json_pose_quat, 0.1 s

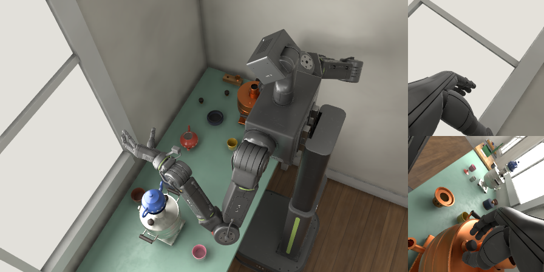R 232 -342 225, 20 0 -98, 19 98 4, 29, tips 12 19 105, 20 60 106, 5 60 105, -8 34 51, -18 33 47. L 453 277 640, 68 -73 2, -70 -65 -30, 81, tips 13 10 103, 18 -89 104, 3 -90 105, -11 -90 102, -24 -88 86. Base. Camera -167 788 1748, 31 -44 -84, -89 -45 -9
{"right": {"position": [0.232, -0.342, 0.225], "rotation": [0.102, 0.099, 0.990, 0.011], "gripper": 0.029, "thumb": [0.012, 0.019, 0.105], "index": [0.020, 0.060, 0.106], "middle": [0.005, 0.060, 0.105], "ring": [-0.008, 0.034, 0.051], "little": [-0.018, 0.033, 0.047]}, "left": {"position": [0.453, 0.277, 0.640], "rotation": [0.185, 0.593, -0.374, 0.688], "gripper": 0.081, "thumb": [0.013, 0.010, 0.103], "index": [0.018, -0.089, 0.104], "middle": [0.003, -0.090, 0.105], "ring": [-0.011, -0.090, 0.102], "little": [-0.024, -0.088, 0.086]}, "base": [0.000, 0.000, 0.000]}

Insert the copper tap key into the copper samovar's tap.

{"right": {"position": [0.231, -0.342, 0.226], "gripper": 0.028, "index": [0.020, 0.061, 0.106], "ring": [-0.008, 0.034, 0.053], "little": [-0.018, 0.033, 0.048]}}
